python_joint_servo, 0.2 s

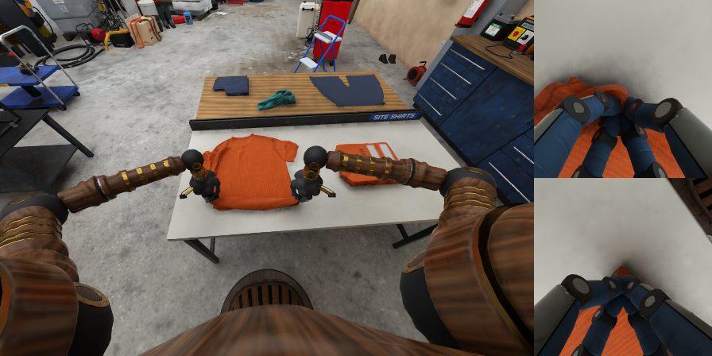R joints 60 70 -109 127 63 -87 -21, 497 -206 94, 0 0 -100, -2 100 0, 0, tips 0 -10 179, 8 0 183, -1 10 181, -12 2 181. L joints 57 69 -110 110 63 -79 -30, 581 239 31, 0 0 -100, -1 100 0, 3, tips 0 10 180, 14 -2 180, -1 -13 183, -6 -1 182. Torso joints 422. Base. Head -5 55. Camera 108 -6 836, 57 -5 -82, -9 -100 0
right.servo_j([1.051, 1.224, -1.904, 2.214, 1.091, -1.525, -0.358])
right.gripper.move(0.000)
right.move_thumb(0.000, -0.010, 0.179)
right.move_index(0.008, 0.000, 0.183)
right.move_middle(-0.001, 0.010, 0.181)
right.move_ring(-0.012, 0.002, 0.181)
left.servo_j([0.995, 1.208, -1.920, 1.919, 1.099, -1.387, -0.525])
left.gripper.move(0.003)
left.move_thumb(0.000, 0.010, 0.180)
left.move_index(0.014, -0.002, 0.180)
left.move_middle(-0.001, -0.013, 0.183)
left.move_ring(-0.006, -0.001, 0.182)
torso.move(0.422)
base.move(0.000, 0.000, 0.000)
head.move(-0.087, 0.958)

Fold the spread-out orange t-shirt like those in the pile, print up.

right.servo_j([1.049, 1.223, -1.904, 2.208, 1.091, -1.524, -0.361])
right.move_thumb(0.000, 0.022, 0.155)
right.move_index(-0.043, 0.000, 0.141)
right.move_middle(0.000, -0.036, 0.141)
right.move_ring(0.036, 0.000, 0.141)
left.servo_j([0.989, 1.208, -1.916, 1.909, 1.101, -1.386, -0.530])
left.gripper.move(0.000)
left.move_thumb(0.000, -0.024, 0.155)
left.move_index(-0.033, 0.000, 0.143)
left.move_middle(0.000, 0.038, 0.139)
left.move_ring(0.044, 0.000, 0.141)
head.move(-0.089, 0.959)
